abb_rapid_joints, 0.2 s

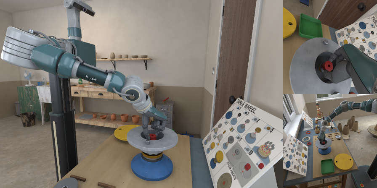R joints 80 55 -103 82 113 -39 -45, 588 -227 144, 0 -2 -100, 56 83 -1, 14, tips 15 28 124, 15 68 125, 6 45 62, -10 43 56, -22 42 51. Torso joints 796. Base. Camera 701 -738 400, -29 94 -17, 95 30 1
MoveAbsJ [80.4,55.5,-102.5,81.6,113.2,-39.1,-44.7], vmax, fine, tool0;
g_MoveTo 13.8;
Set_thumb [15.2,27.9,123.9];
Set_index [14.8,68.1,125.1];
Set_middle [6.5,45.3,62.2];
Set_ring [-9.8,42.8,55.7];
Set_little [-22.1,42.1,50.6];
Set_torso [796.5];
Set_base [0.0,0.0,0.0];

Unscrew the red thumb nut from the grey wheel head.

MoveAbsJ [74.4,49.2,-91.9,67.7,122.0,-59.6,-74.7], vmax, fine, tool0;
g_MoveTo 0.0;
Set_thumb [14.2,41.9,119.9];
Set_index [17.4,51.6,120.9];
Set_middle [6.5,45.3,62.1];
Set_ring [-9.9,43.0,55.7];
Set_little [-21.8,42.1,50.5];
Set_base [0.1,0.0,0.0];
